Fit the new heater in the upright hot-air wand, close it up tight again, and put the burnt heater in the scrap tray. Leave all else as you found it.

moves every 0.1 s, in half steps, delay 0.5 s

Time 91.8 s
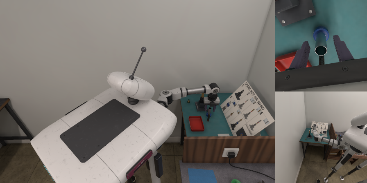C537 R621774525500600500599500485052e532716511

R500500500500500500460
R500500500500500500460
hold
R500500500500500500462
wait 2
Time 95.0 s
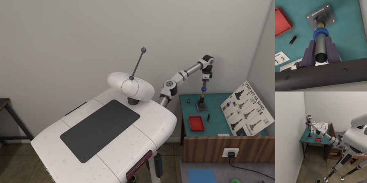C537 R613729552500600500530500596022e538691505

R499510501
R499508501
hold
hold
R500500500
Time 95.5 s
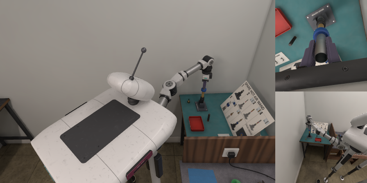C537 R613729552500600500530500595022e538691506

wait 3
R500502500
R500514500e501514499
R500532500e501532499
R500546500e501546499
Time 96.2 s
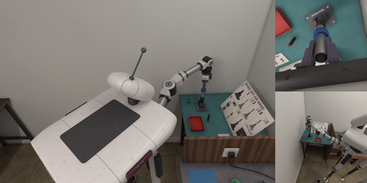C537 R613731553500600500530500595022e538691506

R500550500e499550501
R499550499e499550501
R500542500e501544499
R500528500e503530497
Re500514500
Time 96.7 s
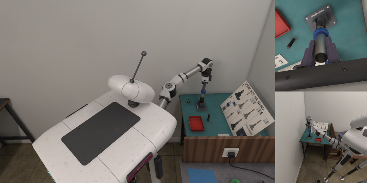C537 R613736553500600500530500595022e538695506

hold
hold
hold
hold
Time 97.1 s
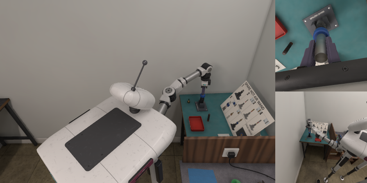C537 R613746553500600500530500595022e538706506

hold
R500506500e503504500
R500514500e501512499
R500514500e500514500
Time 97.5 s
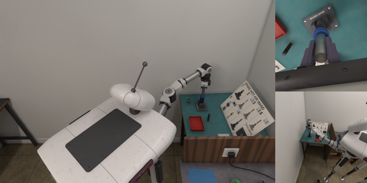C537 R613746553500600500530500595022e537707506

R500506500
hold
hold
R500502500500500500532
hold
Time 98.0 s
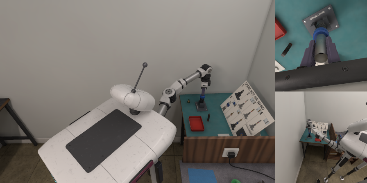C537 R613748553500600500530500595022e537709506

hold
hold
hold
hold
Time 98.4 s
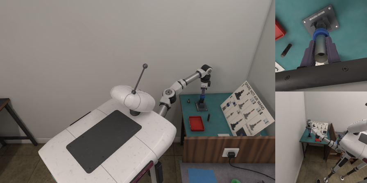C537 R613749553500600500530500595022e537709506

hold
R501510499
R501524499
R501534499
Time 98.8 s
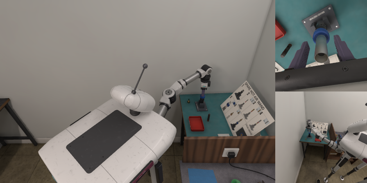C537 R613749553500600500530500595054e537709506

R501532501
R501522501
hold
hold
hold
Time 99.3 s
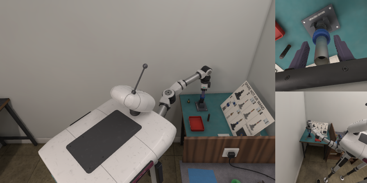C537 R613753552500600500530500595054e536711507

R500500500500500500460
R500500500500500500460
R500500500500500500460
hold
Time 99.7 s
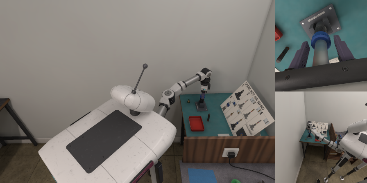C537 R613756552500600500530500595054e536712508

R500500500500500500460
R499500499499500501490
R499500499500514500490
R500500500500560500490
R500500500499602501500
R500500500500618500500
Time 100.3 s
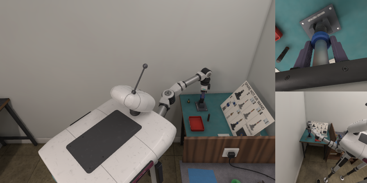C537 R613756552500600500530500595039e536712508

R500500500500622500500
R500500500500622500500
R501500501500622500500
R501500501500622500500
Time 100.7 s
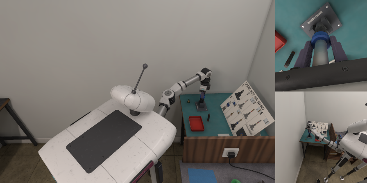C537 R613756552500600500564500577039e536712508

R501500501500622500500
R501500501500622500500
R503500503501624499500
R504500501501624499500
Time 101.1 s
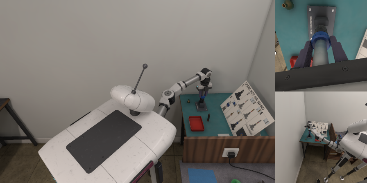C537 R613756552500600500600500509039e536713508

R504500501501622499500
R504500501501622499500
R503500500500622500500
R504500498499622499500
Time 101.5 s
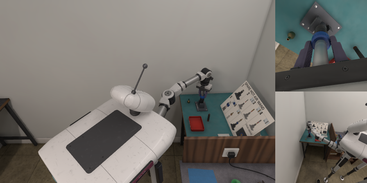C537 R613756552499600500561500420039e536713508

R504500498499622499500
R504500498499622499500
R503500497499622499500
R503500497499624499500
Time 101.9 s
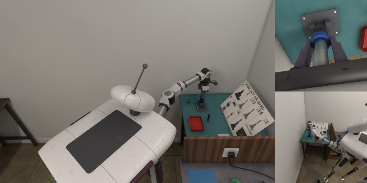C537 R613756553499600500476500403039e536713508

R503500497500624500500
R501500496500622500500
R501500496500608500500
R501500496499564501500
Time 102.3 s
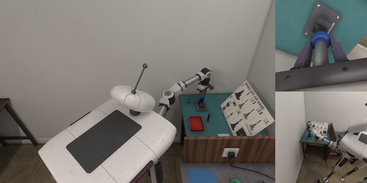C537 R613756553500600500409500458039e536713508

hold
hold
R500500500500500500500
hold
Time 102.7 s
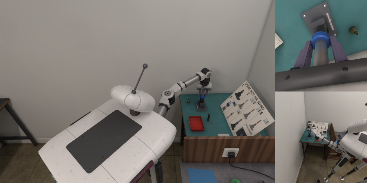C537 R613756553500600501409500542039e536713508

hold
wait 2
R500500500500500500514
R500500500500500500509
hold
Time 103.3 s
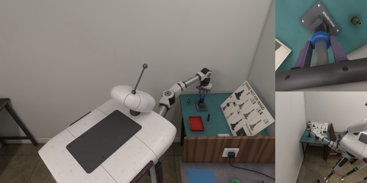C537 R613756553500600500414500550039e536713508

hold
R500500500500472500500
R500500497500424500500
R500498497500392500500
R500498497500380500500
R500500500499378499500
R500500500500378500500
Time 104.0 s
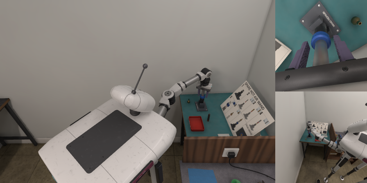C537 R613756553500600500413500549048e536713508

R499500501500378500500
R500500500500378500500
R500500500500378500500
R501500499500378500500
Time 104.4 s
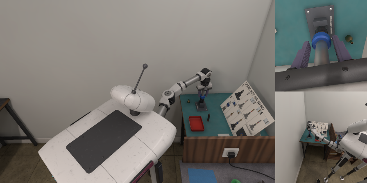C537 R613756552500600500404500473048e536713508

R500500500500378500500
R500500500500378500500
R500500500500378500500
R500500500500378500500
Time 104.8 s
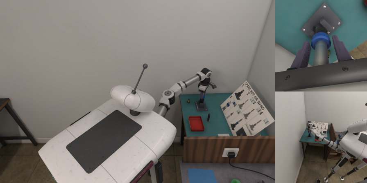C537 R613756553500600500461500408048e536713508

R500500500500378500500
R500500500500378500500
R500500500501378501500
R500500500501378501500
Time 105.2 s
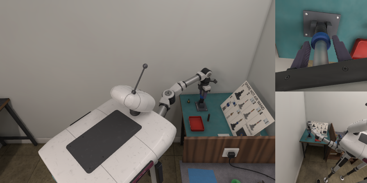C537 R613756552500600500538500407048e536712507

R500500500500378500500
R500500500500378500500
R500500500500378500500
R500500500500380500500
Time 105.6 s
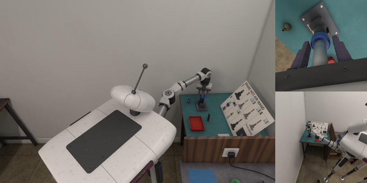C537 R613756552500600500596500472048e536712507

R500500500500406500500
R500500500500452500500
hold
hold
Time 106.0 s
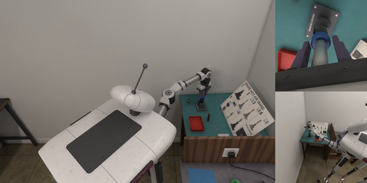C537 R613756552500600500575500566048e536711507

R500500500500500500460
R500500500500500500460
R500500500500500500460
hold
